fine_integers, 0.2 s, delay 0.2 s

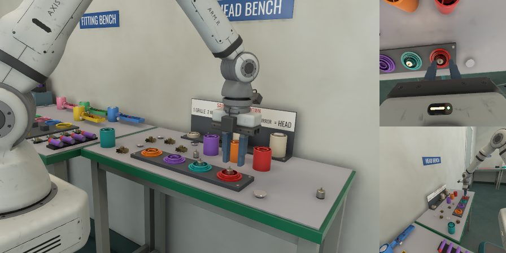R 483 -234 61, -1 0 -100, 0 -100 0, 30. Camera -137 -569 315, 77 59 -24, 61 -79 2
48279,-23440,6060,-31404,-54,111,3028

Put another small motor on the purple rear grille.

50524,-31419,7411,-31396,-51,120,3028
